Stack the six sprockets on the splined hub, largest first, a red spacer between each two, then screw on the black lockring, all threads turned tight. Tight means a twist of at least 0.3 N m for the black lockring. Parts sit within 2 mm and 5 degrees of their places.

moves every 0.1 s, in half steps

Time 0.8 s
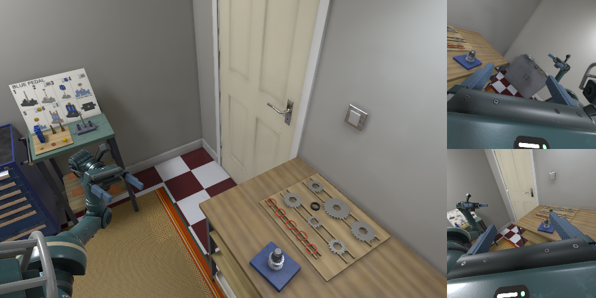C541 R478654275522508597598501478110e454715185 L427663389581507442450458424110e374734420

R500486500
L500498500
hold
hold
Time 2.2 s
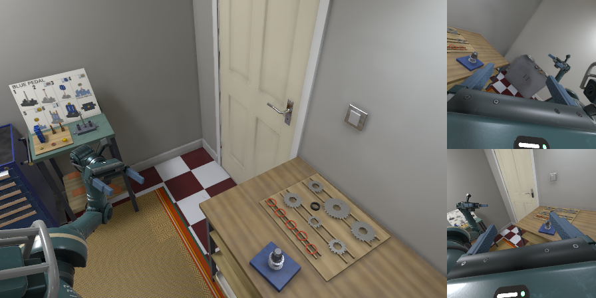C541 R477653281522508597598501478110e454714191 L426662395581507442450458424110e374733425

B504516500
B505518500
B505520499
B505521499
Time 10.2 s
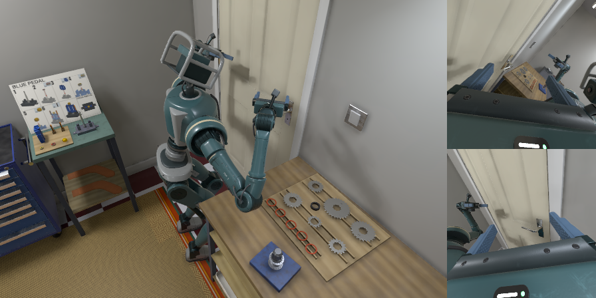C541 R550653512526507596597501474110e522714424 L504662628579507439446458427110e453732660

hold
hold
hold
E498500
E483498
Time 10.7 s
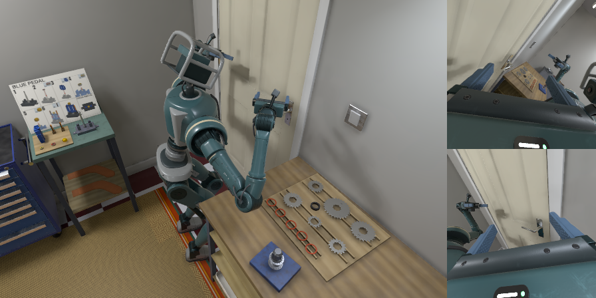C541 R550653512526508596596501474110e522714424 L504662628579507439446458427110e453732660

E457496
E425492
E395489
E371486
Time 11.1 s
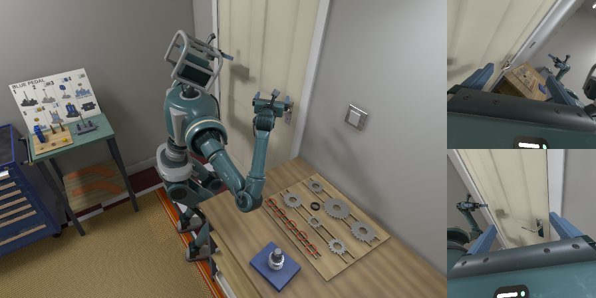C541 R550653512526508596596501474110e522714424 L504662628579507439446458427110e453732660

E354485
E349484
E355485
E371487
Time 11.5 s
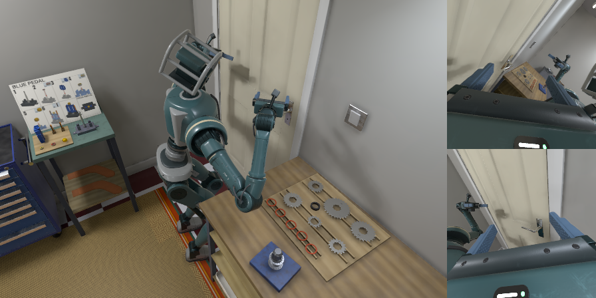C541 R550653512526508596596501474110e522714424 L504662628579507439446458427110e453732660

E394489
E426492
hold
hold
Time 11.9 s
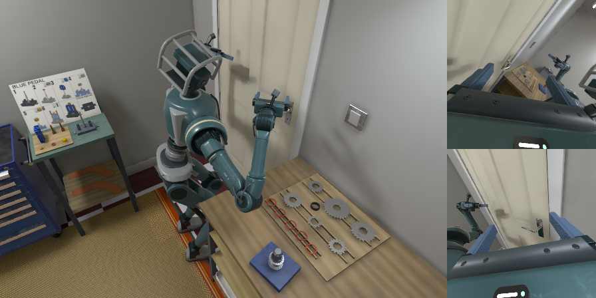C541 R550653512526508596596501474110e522714424 L504662628579507439446458427110e453732660

hold
hold
hold
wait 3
R506502500499500501500
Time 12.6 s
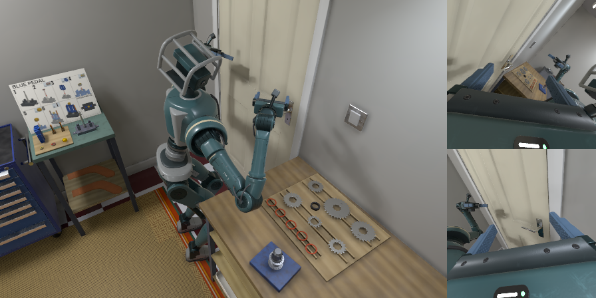C541 R550653512526508596596501474110e522714424 L504662628579507439446458427110e453732660

R514504501498502504500
R526510498497504508500e506498503
R536516497494504511500e511498506
R547520498494506514500e510492505
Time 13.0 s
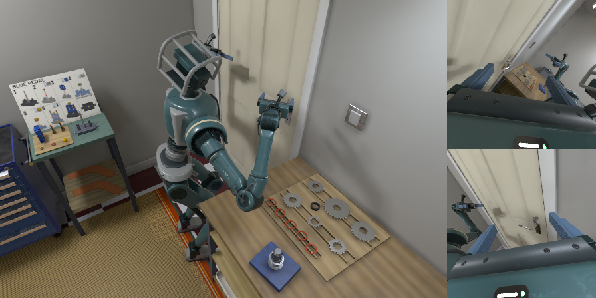C541 R556655512528513595596507471110e523713424 L504662628579507439446458427110e453732660

R557528497491508517500e510488502
R567536496488510519500e511486503
R575546494486512523500e513484505
R580554490483514526500e514482504
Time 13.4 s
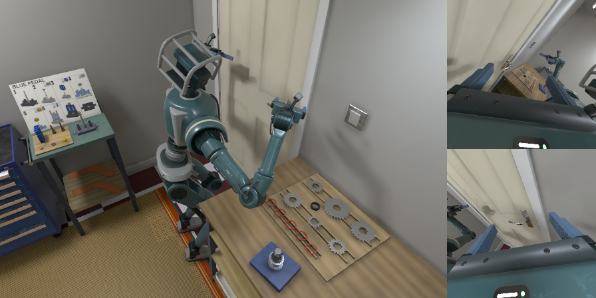C541 R572664511532526591591519463110e526710425 L504662628579507439446458427110e453732660

R584566486480516529500
R586574479477520531500
R584584470474522531500e511476503
R581592461473522533500e510472502
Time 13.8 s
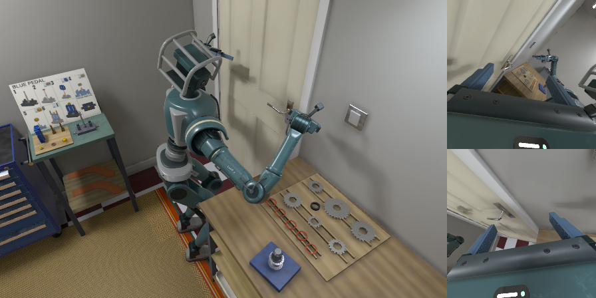C541 R590681506535550579578531446110e529706426 L504662628579507439446458427110e453732661

R576596450472524531500e510474502
R571600438469526531500e510474502
R562600428467528532500e507476502
R551598419467530532500e508476503
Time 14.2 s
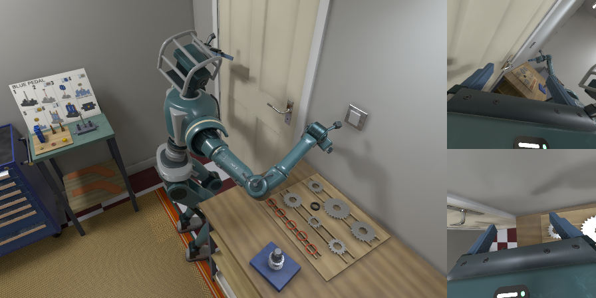C541 R605703492533575558557533425110e531700427 L504662628579507439446458427110e453732660

R540594410466530531500e507476502
R530586402467530530500e503480500
R519574399469528528500e504482502
R511566399469528525500e499482499
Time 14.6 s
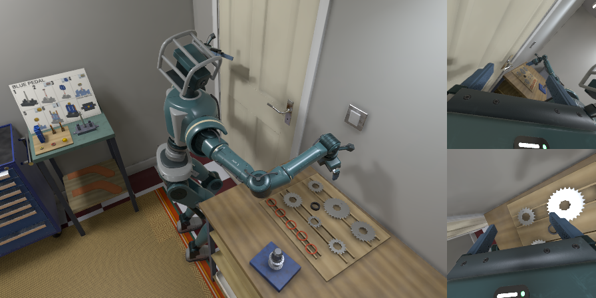C541 R611721470524592531532523408110e532696427 L504662628579507439446458427110e453732660

R502556401472528523500e501482499
R496546406475526520500e500482497
R493536418478522517500e503488500
R491526427479518516500e500490500
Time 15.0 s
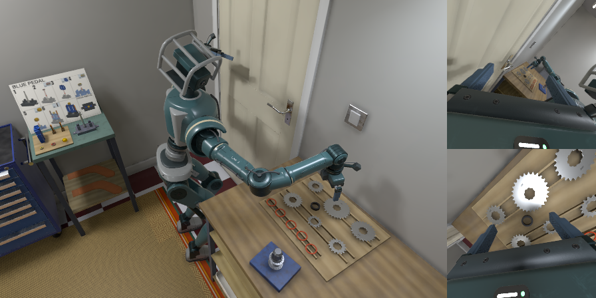C541 R611731450513599510511508401110e532692427 L504662628579507439446458427110e453733660

R489520440484516512500e501490499
R490514453487512509500e499494499
R493508469491508505500e501494499
R498504486496504504500
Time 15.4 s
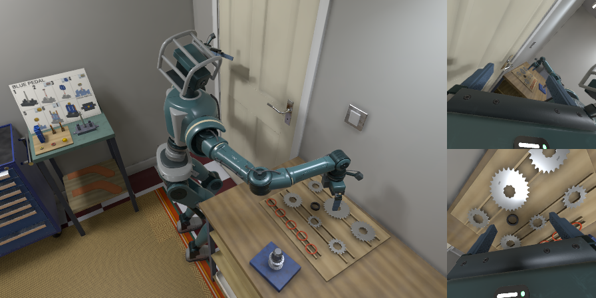C541 R609733441507600501503500400110e532691426 L504662628579507439446458427110e453732660

R499502496
R500500500
hold
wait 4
R505514506
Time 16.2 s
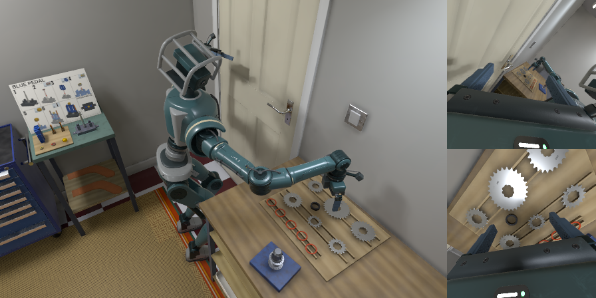C541 R609733441507600500503500400110e532690427 L504662628579507439446458427110e453733660

R512532511
R522554518499498499500
R529568523
R527566524500496500500
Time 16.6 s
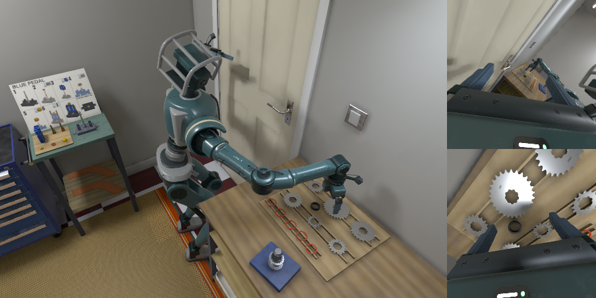C541 R613744445507600500504500400110e536694430 L504662628579507439446458427110e453733660

R522556521
R514536512
R508518506500500497500
R503508503
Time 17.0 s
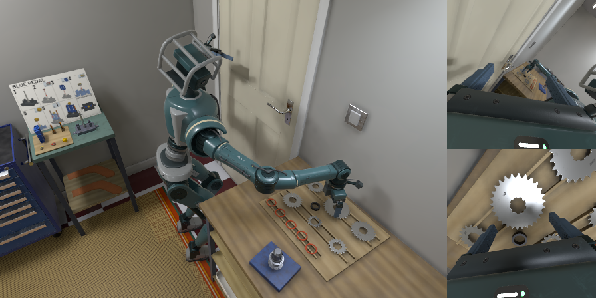C541 R617753448507600500505500400110e539697433 L504662628579507439446458427110e453732660

R501502501
hold
hold
hold
R500514500
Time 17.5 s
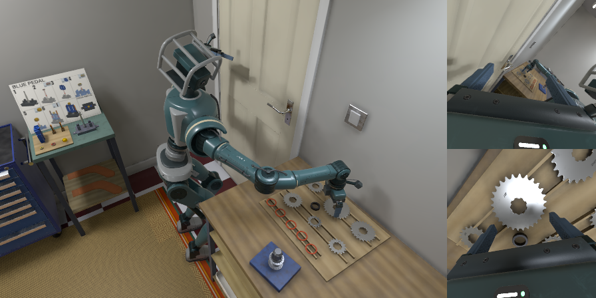C541 R617753448508600500505500400110e539697433 L504662628579507439446458427110e453732660

R499530499500498503500
R500530500
R503522500500500500500
R507512499
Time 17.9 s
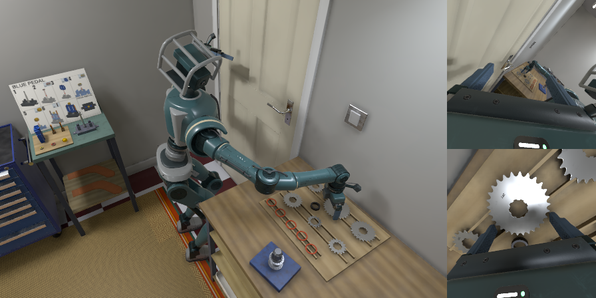C541 R617759448507600500506500400110e539699435 L504662628579507439446458427110e453732660

R511504501
hold
R503498500
hold
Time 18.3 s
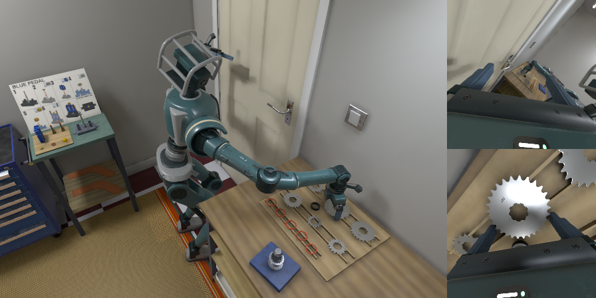C541 R618759448507600500506500400110e541699436 L504662628579507439446458427110e453733660

hold
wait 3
R500498500
hold
hold
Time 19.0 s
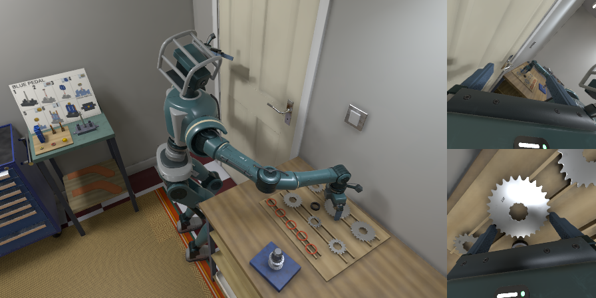C541 R618759448507600500506500400110e541699436 L504662628579507439446458427110e453732660

hold
hold
R500500500500500500489
hold
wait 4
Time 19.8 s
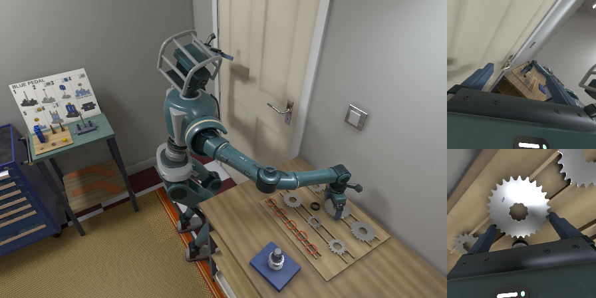C541 R618759448507600500506500400109e541699436 L504662628579507439446458427110e453732660

R500492500
R500486500
R500488500
hold
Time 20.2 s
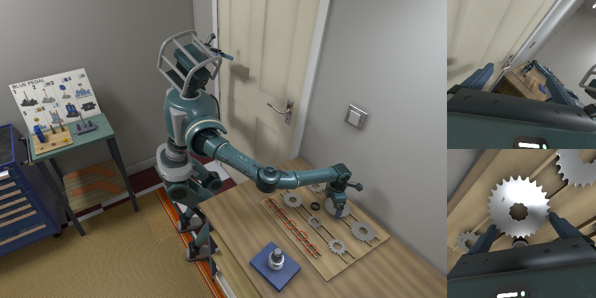C541 R618757448507600500506500400109e541698436 L504662628579507439446458427110e453732660

R501498499
hold
R500498500
hold
hold
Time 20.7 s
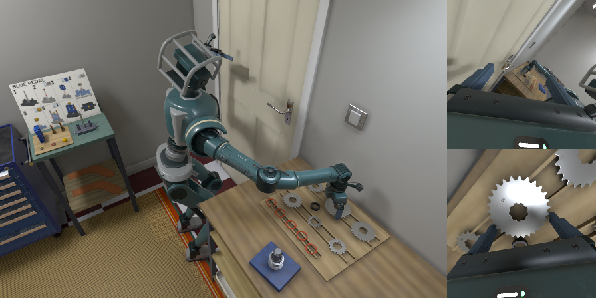C541 R619757448507600500506500400109e541698436 L504662628579507439446458427110e453732660

R500486500
R497472497500502500500
R484460485500508500500
R467458470500518500500
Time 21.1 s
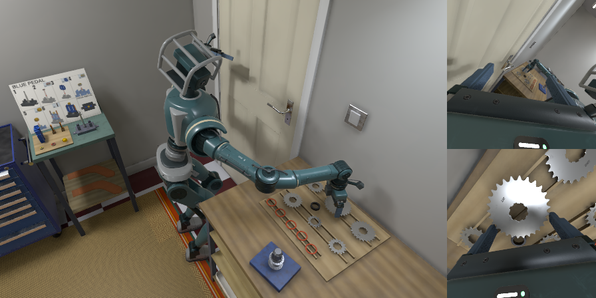C541 R616751446507600500501500400109e539697434 L504662628579507439446458427110e453732660

R453462457500526500500
R443466446500532500500
R436468442500534500500
R436470442500536500500
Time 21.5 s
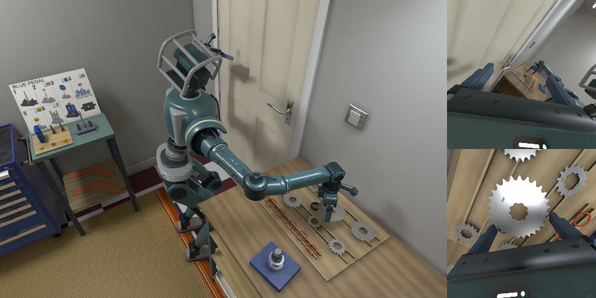C541 R603743434507600498477499403109e527693423 L504662628579507439446458427110e453733660

R436470442500536500500
R436470439500534500500
R438470440500534500500
R436470442500536500500
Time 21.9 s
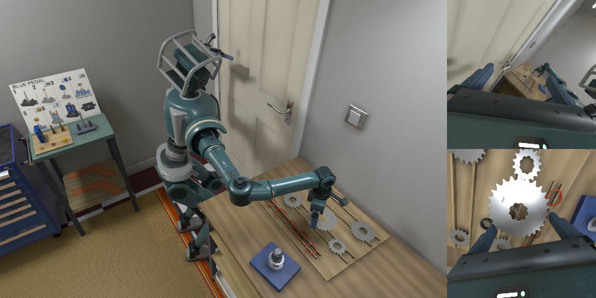C541 R589737421506600496451499413109e514691415 L504662628579507439446458427110e453733660

R436470442500536500500
R436470442500534500500
R438472443499534499500
R439476445499532501500
